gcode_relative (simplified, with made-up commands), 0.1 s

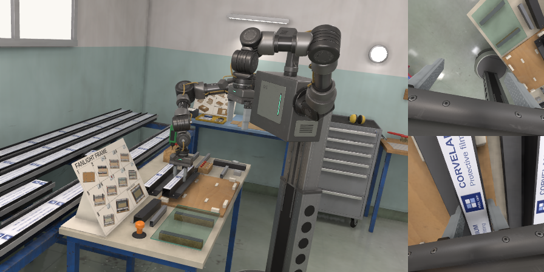R 473 -203 876, 1 1 -100, 81 -59 0, 40. L 488 368 1310, 0 0 -100, 0 -100 0, 110. Base. Camera 1107 1550 1593, -38 -89 -25, -93 36 11

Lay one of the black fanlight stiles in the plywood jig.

T1 G91 G1 X0.8 Y0.4 Z-1.6 A0.0 B0.0 C0.0 S0.0
